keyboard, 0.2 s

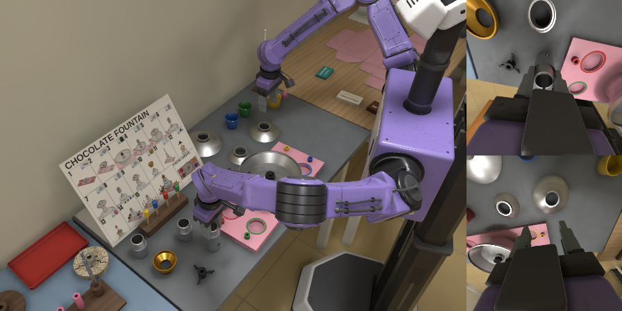R 120 945 1210, 0 100 0, 58 0 81, 58. L -65 1023 729, 0 100 0, 58 0 82, 38. Base. Camera 1116, 0 71 71, 100 0 0

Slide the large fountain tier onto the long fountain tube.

R> a24 f1 s2 q3 j2 z14 L> d4 r27 w3 x10
